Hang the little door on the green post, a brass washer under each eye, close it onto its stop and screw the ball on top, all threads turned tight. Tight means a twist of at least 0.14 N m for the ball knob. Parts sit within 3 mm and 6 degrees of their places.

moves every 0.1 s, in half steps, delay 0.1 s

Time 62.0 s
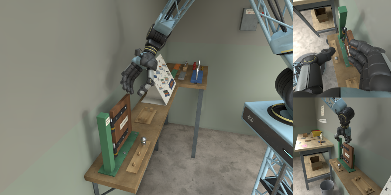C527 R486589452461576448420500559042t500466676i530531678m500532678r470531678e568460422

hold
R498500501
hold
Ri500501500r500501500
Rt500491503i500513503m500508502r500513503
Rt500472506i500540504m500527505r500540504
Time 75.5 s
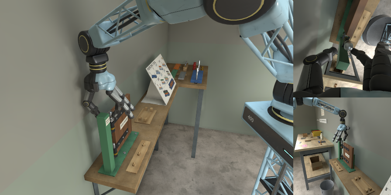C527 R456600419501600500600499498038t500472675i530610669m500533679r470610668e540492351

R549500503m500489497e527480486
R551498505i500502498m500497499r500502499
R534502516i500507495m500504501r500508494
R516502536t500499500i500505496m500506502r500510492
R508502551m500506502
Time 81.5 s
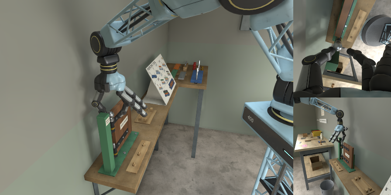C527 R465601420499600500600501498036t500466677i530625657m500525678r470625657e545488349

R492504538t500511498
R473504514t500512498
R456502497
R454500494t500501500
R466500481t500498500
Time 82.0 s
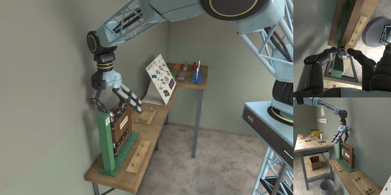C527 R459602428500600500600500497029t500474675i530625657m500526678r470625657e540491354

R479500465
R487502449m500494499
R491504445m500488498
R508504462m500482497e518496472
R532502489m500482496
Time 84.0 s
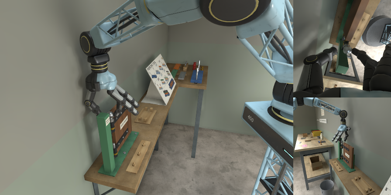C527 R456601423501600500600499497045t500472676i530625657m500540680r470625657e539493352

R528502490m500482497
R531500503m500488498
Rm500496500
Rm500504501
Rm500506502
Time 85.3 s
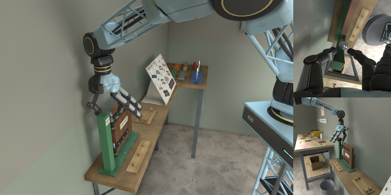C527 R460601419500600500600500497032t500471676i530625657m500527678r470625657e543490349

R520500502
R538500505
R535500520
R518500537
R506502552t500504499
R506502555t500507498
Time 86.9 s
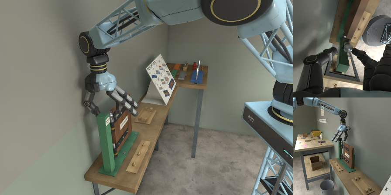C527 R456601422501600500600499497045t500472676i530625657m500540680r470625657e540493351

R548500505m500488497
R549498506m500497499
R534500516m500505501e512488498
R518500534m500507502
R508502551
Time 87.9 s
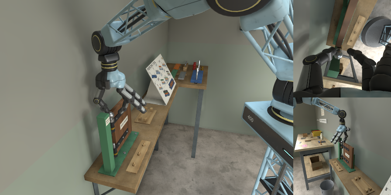C527 R463602428500600500600500497032t500471676i530625657m500526678r470625657e541490354

R466500481
R479500465t500497501
R485502450m500494499
R491502445m500488498
R509504461m500482497e520496471
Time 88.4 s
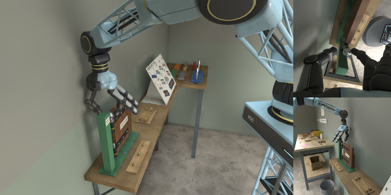C527 R456601424501600500600499497045t500472676i530625657m500540680r470625657e539493353

R531504487m500481496
R549502503m500488497
R550498508m500498500
R535498521m500504501
R516500536m500506502
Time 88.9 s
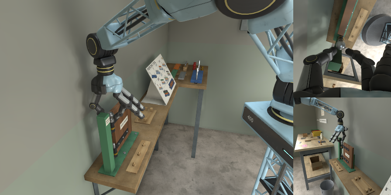C527 R463602419500600500600500497026t500471676i530625657m500520676r470625657e545489348

R508502551t500503499
R506502555t500507498
R492502538t500511498
R472502513t500512498m500501500
R455502498
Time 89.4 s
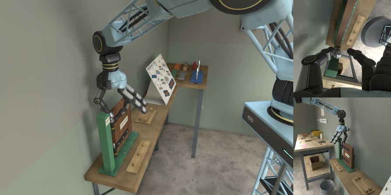C527 R465602428500600500600500497035t500468676i530625657m500526678r470625657e542488354

R454502494t500501500
R466500481t500498500
R479498465
R487502449m500493498e510506471
R491504445m500487497e513504469
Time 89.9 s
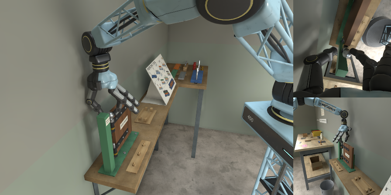C527 R457602427501600500600499497039t500473676i530625657m500535680r470625657e539493354

R509504461m500482496e520494473
R528502490m500481496
R529500504m500488497
Rm500499500
Rm500505502
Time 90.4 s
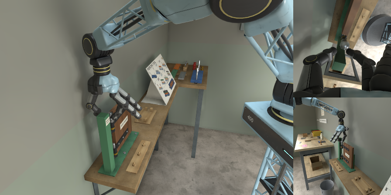C527 R460602419500600500600500497026t500472676i530625657m500521676r470625657e543491349

hold
hold
hold
R521500501m500501500
R538500505
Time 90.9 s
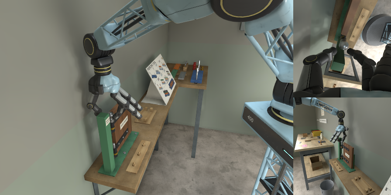C527 R460602419500600500600500497031t500472676i530625657m500525678r470625657e543491349

R535498520
R516500536
R508502551
R507502556t500506499
R494504543t500510499
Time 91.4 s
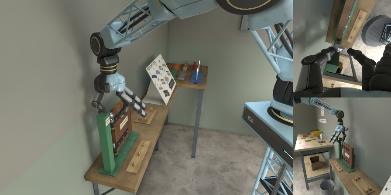C527 R464602422499600500600501499039t500464677i530625657m500526678r470625657e545488351

R473504517t500512498
R455502498t500508499
R454500491t500501500e476528499
R466500481t500498500
R479500465
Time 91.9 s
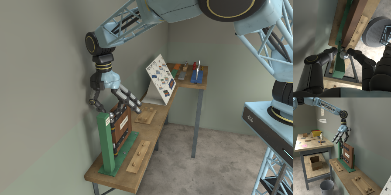C527 R458602428501600500600499497030t500474675i530625657m500528678r470625657e539492355

R486502449
R490504438m500490498
R509506451m500483498
R531504485m500481497
R550500508m500491498
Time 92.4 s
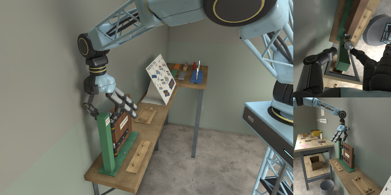C527 R456602419501600500600499498040t500472676i530625657m500535679r470625657e541493350

R552498509m500501500
R532500517m500504501
R515500534e495498512
R508500551t500503500e484506518
R505502560m500501500
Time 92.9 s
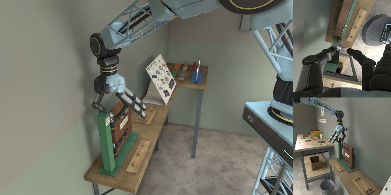C527 R465602420499600499600501498035t500467676i530625657m500525678r470625657e545488350

R494504546t500509499m500501500
R478504521t500512498
R473502496t500507498
Rt500501499
Rt500498500
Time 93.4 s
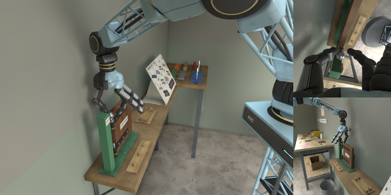C527 R462602428500600500600500497030t500473676i530625657m500526678r470625657e540490354

hold
hold
hold
R500504484t500501500m500499500
R499510470t500504500m500495500
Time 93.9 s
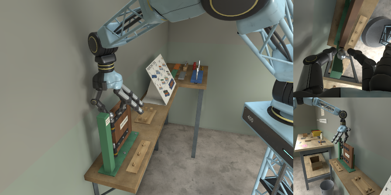C527 R461603428500600500600500497031t500472675i530625657m500526678r470625657e540491354

R497510471
R498504488500502500500t500504500m500495500
Rt500503499m500494498r500499501
R501500502500504500500t500511496i500495504m500480492r500495504
R500500500500510500500t500520492i500493506m500468485r500493506
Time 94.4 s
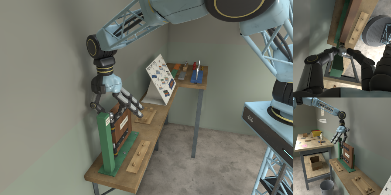C527 R461604424500600500600500496026t500474676i530625657m500523678r470625657e541491352

R500500500500518500500t500523490i500493506m500464482r500493506
R500498500500522500500t500523491i500492506r500492506
R500498500500524500500i500492506r500492506
R500498500500524500500i500492506r500492506
R501498502500522500500i500492505r500492505
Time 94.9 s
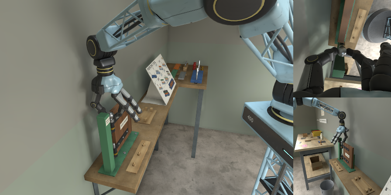C527 R461604423500600500598500482022t500476675i530614665m500521677r470614666e541493350

R501498502500516500500i500492505r500492505
R500498500500512500500i500492505r500493504
R500496500500510500500i500492504r500493504
R500500500500498500500
hold
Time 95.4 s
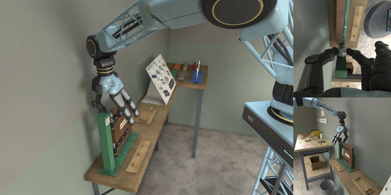C527 R461604424500600500596500471022t500476675i530604672m500521677r470604672e540494349

Ri500495502r500497501
hold
Rr500497501
Rt500515495i500499500m500476491
R500498500t500504499i500501499m500494498r500501500
Rt500499500i500502499m500500501
Rm500501500
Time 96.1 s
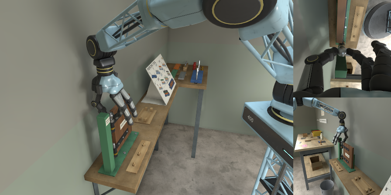C527 R461604424500600500596500472024t500475675i530596675m500523678r470599675e540494349

Rt500499500
Rm500500499
Rt500497499m500503499
Rt500491500i500511494m500508500r500511494
Rt500488500i500519489m500511500r500516490
Rt500492501i500520488r500515490
Ri500516489m500504500r500512491
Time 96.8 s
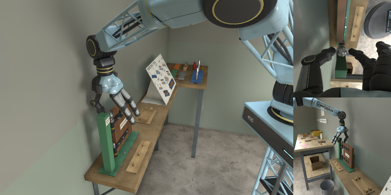C527 R461604423500600500596500472039t500468675i530606670m500530678r470607670e540494349

Ri500510492r500511491
R501498502i500506495r500509493
R501494502i500504497r500506495
R500486500
R500470500i500501499
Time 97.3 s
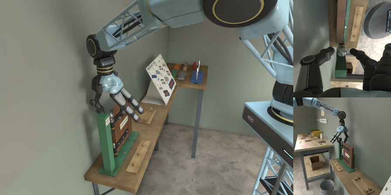C527 R461604424500600500596500472048t500464676i530624658m500535678r470624657e540494349

R503452500r500503497
R507432502
R514422501
R535420502e543458496
R553428505
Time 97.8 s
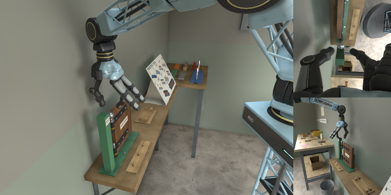C527 R463589424500600500596500472048t500464676i530624657m500535678r470622659e545487350

R563440508
R555454507
R539470504
R523482502
R511492501
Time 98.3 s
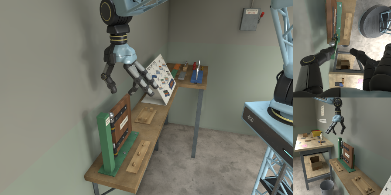C527 R476576425500600500596500472048t500464676i530625657m500535678r470622659e558477349

hold
hold
hold
R503510510501500504500
R509522521500498510500
R516540539501498514500
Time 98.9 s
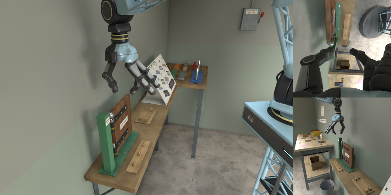C527 R476576425500600500596500472048t500464676i530625657m500534678r470622659e559476349

R521556550502496519500
R522572562503496523500
R527578568506496526500e503480542
R531580573508498529500e499480550
R530580571510498528500
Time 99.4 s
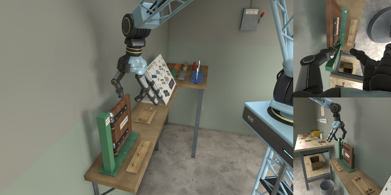C527 R481591438483599502595517475048t500464676i530625657m500534678r470622659e559472357

R525572562512500524500
R520560556512502518500
R513542538510502512500
R509526524506502508500
R505514512
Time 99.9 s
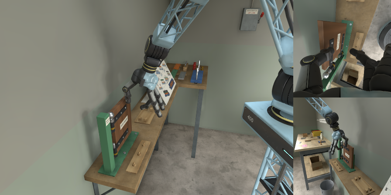C527 R486607453466594510591535478048t500464676i530625657m500534678r470622659e557468371

hold
hold
hold
hold
R498500501
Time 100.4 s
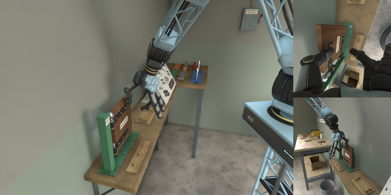C527 R487609455464593512590538478048t500464676i530625657m500534678r470622659e557468372

R496500501
R494500502
R494500502
R494500502
R494500502
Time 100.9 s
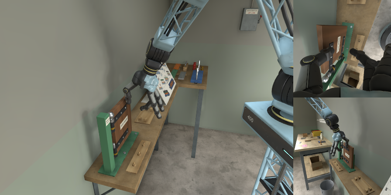C527 R486609455464593512590537478048t500464676i530625657m500534678r470622659e556469372

R494500502
R496498501
R496498501
hold
R496500501
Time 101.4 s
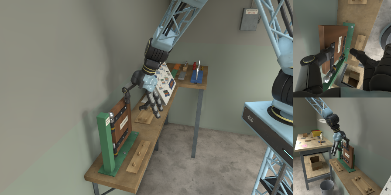C527 R485609456464593512590538478048t500464676i530625657m500534678r470622659e555469372

hold
R497500503
R498500501
R498500501
R497500500
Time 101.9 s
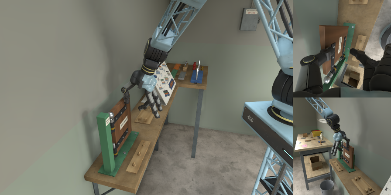C527 R484609456464593512590537478048t500464676i530625657m500534678r470622659e555470372

R496500501
hold
R497500503t500499500
hold
hold
R500500500
Rt500497500
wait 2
Rt500497501
hold
R500500500t500496501
hold
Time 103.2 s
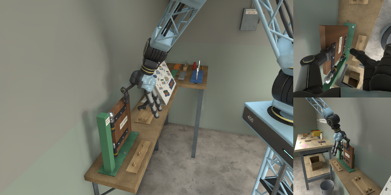C527 R484609456464593512590538478047t500464676i530625657m500534678r470622659e554470372

R502500499
R503500500
R507496499
R515492496
R525478492t500499500
R535460489t500501500
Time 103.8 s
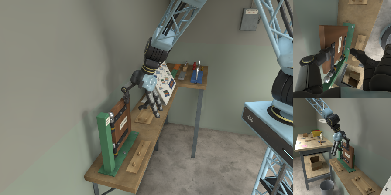C527 R485609456464593512590538478050t500461676i530625657m500534678r470622659e556469372

R538444490t500502500
R535438489
R525444492
R516460494
R509478498
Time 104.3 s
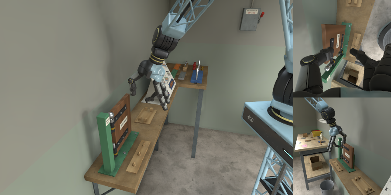C527 R493596453464592512590538478049t500463676i530625657m500534678r470622659e570460370

hold
R500498500
hold
hold
hold
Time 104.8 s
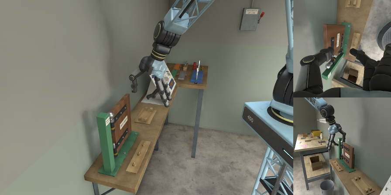C527 R494593453464593512590538478049t500463676i530625657m500534678r470622659e573459369

hold
hold
hold
hold
hold
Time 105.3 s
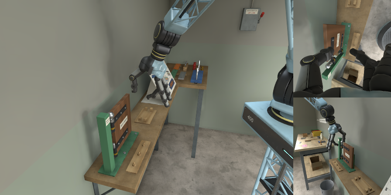C527 R494593453464593512590538478049t500463676i530625657m500534678r470622659e573459369

done
